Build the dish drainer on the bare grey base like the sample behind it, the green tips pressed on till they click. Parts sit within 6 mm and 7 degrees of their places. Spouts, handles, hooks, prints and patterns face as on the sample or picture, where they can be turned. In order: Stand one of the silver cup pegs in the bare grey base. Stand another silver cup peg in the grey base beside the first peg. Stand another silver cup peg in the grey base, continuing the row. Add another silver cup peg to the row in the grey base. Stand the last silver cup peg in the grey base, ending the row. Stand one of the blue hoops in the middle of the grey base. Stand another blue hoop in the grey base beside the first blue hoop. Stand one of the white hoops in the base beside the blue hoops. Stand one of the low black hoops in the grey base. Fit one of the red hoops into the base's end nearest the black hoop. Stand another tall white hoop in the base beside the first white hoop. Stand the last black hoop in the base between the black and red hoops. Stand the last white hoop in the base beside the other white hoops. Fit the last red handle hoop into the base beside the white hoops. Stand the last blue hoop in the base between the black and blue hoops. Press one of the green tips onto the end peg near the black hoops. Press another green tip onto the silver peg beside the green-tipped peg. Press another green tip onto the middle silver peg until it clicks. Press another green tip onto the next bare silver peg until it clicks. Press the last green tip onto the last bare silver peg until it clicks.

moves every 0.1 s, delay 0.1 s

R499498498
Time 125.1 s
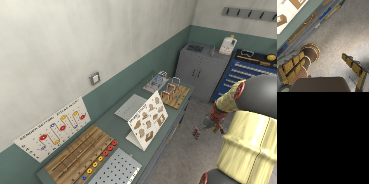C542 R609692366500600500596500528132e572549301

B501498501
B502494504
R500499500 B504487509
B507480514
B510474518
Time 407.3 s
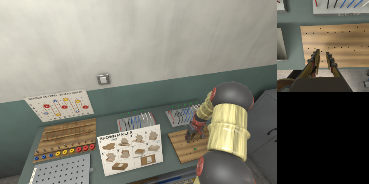C542 R599729376499600500596501527023e575572325

R527514477
R518513485
R510511492
R503506496
hold
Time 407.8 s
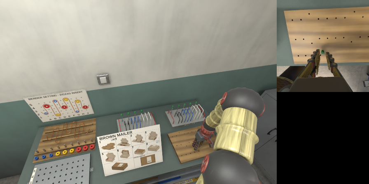C542 R610737368500600499596500527023e584577323

hold
hold
hold
R499498499
R498498499
hold
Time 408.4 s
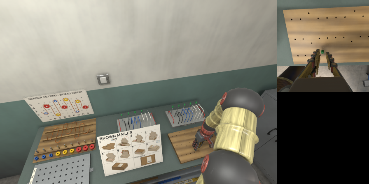C542 R610737368500600499596500527023e585577323

hold
hold
R499508499
R499518500
R499519500
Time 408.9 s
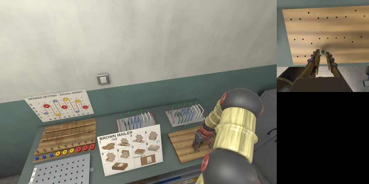C542 R610739368500600499596500527023e585578324

R499513500
R499506498
hold
hold
hold
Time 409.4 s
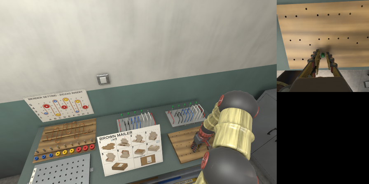C542 R610745368500600499596500527023e586583327

R499498499500501500477
hold
hold
hold
hold
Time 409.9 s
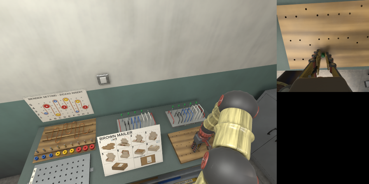C542 R610745368500600499596500527014e586583327

hold
hold
hold
hold
hold
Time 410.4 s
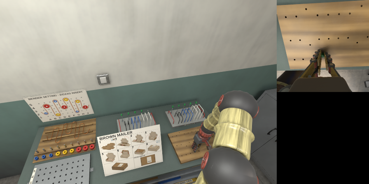C542 R610745368500600499596500527011e586583327

R499488500
R496477503
R487468511
R476466519
R468470529
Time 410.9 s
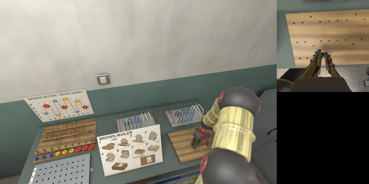C542 R606735371501600500596500526011e582577325

R463477535
R461484536
R461486537
R460487536
R460487536
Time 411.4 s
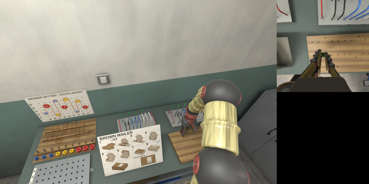C542 R586725390501600499596500527011e569573329

R460487536
R460487536
R461486537
R461487536
R460487536
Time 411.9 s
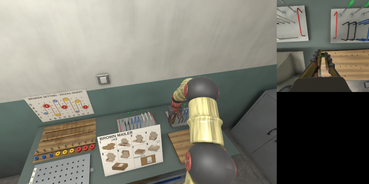C542 R564718410501600499596500527011e557575336

R460487536
R460487536
R460486536
R460487536
R460488536
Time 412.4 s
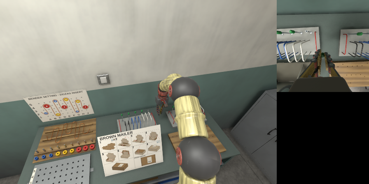C542 R543712429501600499596500526011e545581343

R460491536
R462496535
R469507528502499500500
R478517520
R489519509501500501500
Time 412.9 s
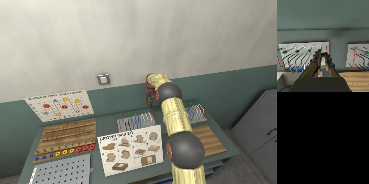C542 R523712447501600499596499527011e535595352

R497515502
R501506499
hold
hold
hold
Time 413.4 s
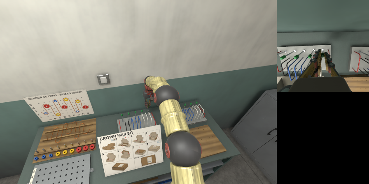C542 R521717449500600500596500527011e533601355

hold
R500499499
R501499499
hold
hold
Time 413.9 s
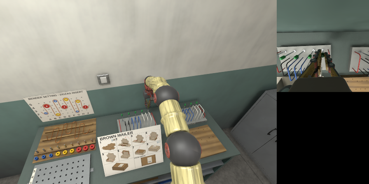C542 R521718449500600500596500527011e534602355

hold
R502500494
R503501491
R503501491
R502500493501500500500
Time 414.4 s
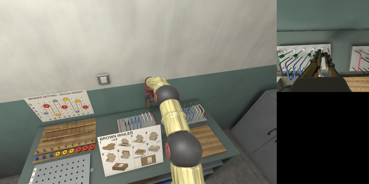C542 R522719447500600500596500527011e534600354

R501500495
R501501497
R500503498
R500504498
R500505498
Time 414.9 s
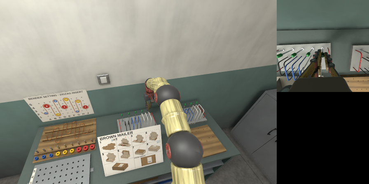C542 R523720446500600500596500527011e534599354

R501505497
hold
hold
hold
R500504498
R500508497
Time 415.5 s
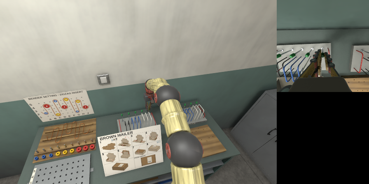C542 R523722446500600501596500527011e534600354

R500510495
R500513494
R501515495
R501515495
hold
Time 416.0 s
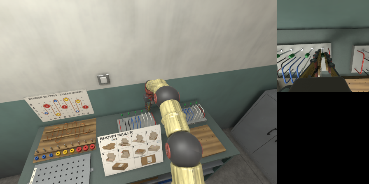C542 R522724447500600501596499527011e534602356

hold
R500508497
R500502499
R500501499
hold
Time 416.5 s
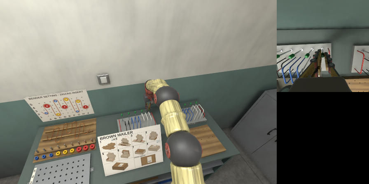C542 R522724447500600501596499527011e534602356

hold
R501499496500500500512
R501497497
hold
hold
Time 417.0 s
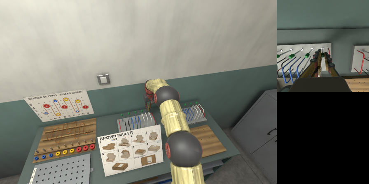C542 R523724446500600500596500527011e534601355

hold
hold
R500498499
hold
hold
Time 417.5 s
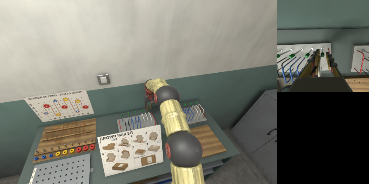C542 R523723446500600500596500527023e534601355

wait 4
R501498498
hold
hold
R500498498
hold
R500496499500500500540
R500490499500500500540
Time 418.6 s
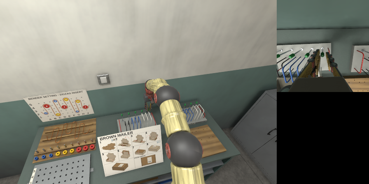C542 R523723445500600500596500527023e534601354

R500481498500500500540
R501469497500500500540
R502461494500500500540
R504458487500500500540
R505462479500500500540
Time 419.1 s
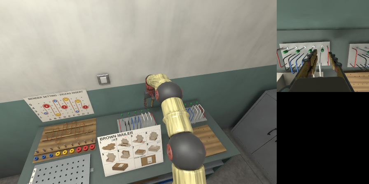C542 R523709444500600500596499527048e535593351

R506468478500500500540
R505475479500500500540
R504483484499500500540
R503489490499500500540
R502495495499500500540
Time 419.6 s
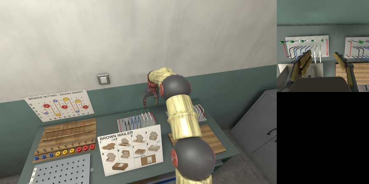C542 R526696435500600501596499527092e536578342

R501497498500500500536
R500498499500500500500
hold
R500498498
hold
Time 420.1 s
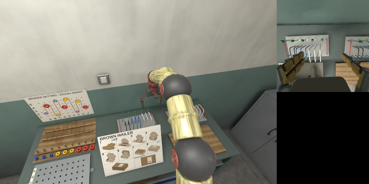C542 R526696434500600500596500527132e537576341

hold
hold
hold
hold
hold
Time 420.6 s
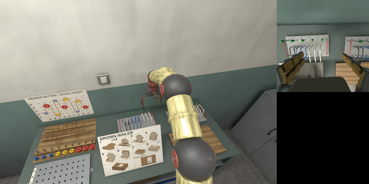C542 R526696434500600500596500527132e537576341

hold
hold
hold
hold
hold
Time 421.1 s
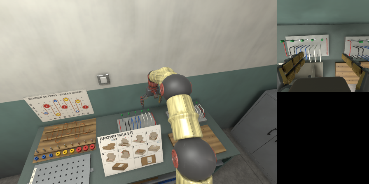C542 R526696434500600500596500527132e537576341

done
